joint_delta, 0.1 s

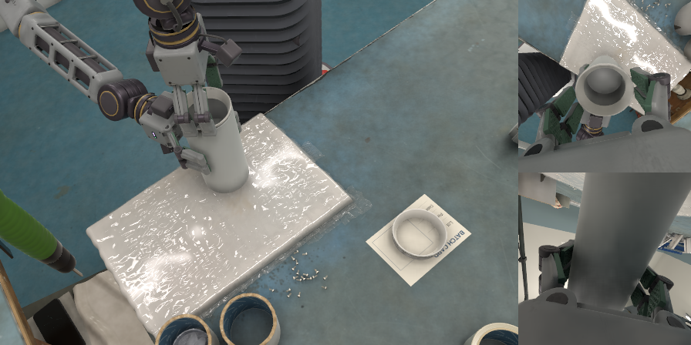R joints 59 48 -85 104 -148 -15 -147, 596 27 112, 41 91 1, -91 41 0, 89. L joints 104 21 -95 84 103 -92 -23, 593 20 206, 0 1 -100, 100 10 0, 89. Torso joints 242. Camera 1044 241 742, -52 -18 -84, -14 98 -12

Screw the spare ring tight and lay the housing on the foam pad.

R502500498499500499502490 L489505514505490496293490
